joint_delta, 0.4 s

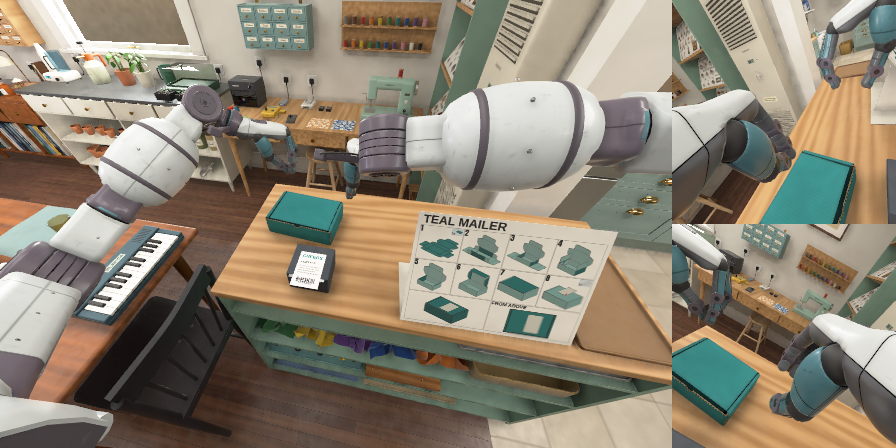R joints 106 36 -101 123 41 -75 99, 637 21 279, 20 14 -97, 98 0 20, 38, tips 21 29 154, 30 87 155, 6 87 155. L joints 58 44 -32 91 93 -72 -25, 725 209 259, -2 -32 -95, -56 79 -25, 0, tips 21 -54 151, 32 -62 154, 7 -61 153. Torso joints 559. Base. Head 6 46. Camera 121 8 660, 69 7 -72, 10 -99 0

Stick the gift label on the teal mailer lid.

R500501500499500501499501t500500500i500500500m500500500 L500499500500499501500500t506472486i496521490m500508496 B458566430
